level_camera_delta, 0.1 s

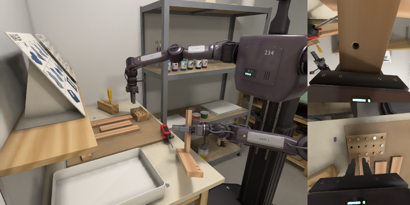R -151 440 1171, 0 100 0, 45 0 -89, 20. L 100 415 742, -100 -3 8, -6 -38 -92, 59. Base. Camera 574, 0 36 93, 100 1 0

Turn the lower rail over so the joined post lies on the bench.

R500501499500500500500 L502510515524500497490 B500500500
